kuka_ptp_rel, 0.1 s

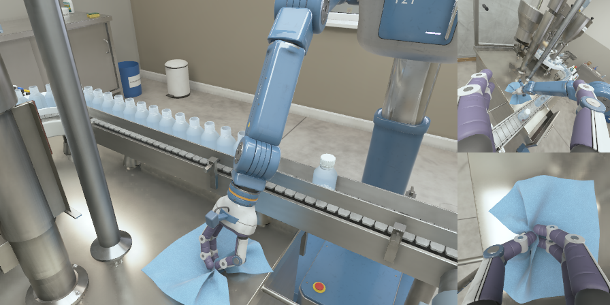R joints 92 -7 53 -35 -18 134, 731 -184 311, 41 -12 -90, -11 -99 8, 0, tips 0 -4 141, 12 8 143, -12 7 144. L joints 167 13 126 99 -47 -27, 563 81 785, 57 -77 -29, -65 -64 41, 126, tips 0 75 145, 12 -74 147, -12 -74 147. Torso joints 845. Camera 1087 101 849, -70 -49 -52, -56 83 -2

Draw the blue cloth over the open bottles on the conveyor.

R: PTP_REL {A1 1.27, A2 -0.07, A3 1.12, A4 0.61, A5 -0.07, A6 -0.48}
R: SET_thumb({thumb_x 0.0, thumb_y -2.9, thumb_z 2.1})
R: SET_index({index_x 0.0, index_y 2.0, index_z 2.2})
R: SET_middle({middle_x 0.0, middle_y 2.0, middle_z 1.4})
